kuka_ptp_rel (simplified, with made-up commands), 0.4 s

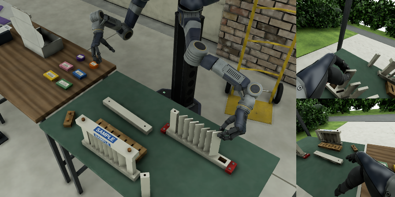R joints 20 32 -28 102 52 -87 22, 482 -22 184, -22 60 -77, 94 34 0, 96, tips 15 -12 123, 21 106 124, 4 106 125, -13 107 122, -28 104 102. L joints 58 85 107 48 -34 -79 -41, 365 758 168, 71 -32 -63, -44 -90 -4, 2, tips 14 -37 124, 24 -53 126, 6 -55 125, -10 -42 56, -22 -42 51. Torso joints 553. Base. Camera 1039 1205 1109, -41 -60 -69, -82 58 -2

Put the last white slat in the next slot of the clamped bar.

R: PTP_REL {A1 -0.01, A2 -0.01, A3 0.00, A4 0.06, A5 -0.02, A6 -0.02, A7 0.03}
L: PTP_REL {A1 0.80, A2 -0.29, A3 -0.26, A4 0.21, A5 0.16, A6 -1.71, A7 -1.04}
L: GRIP(0.0)
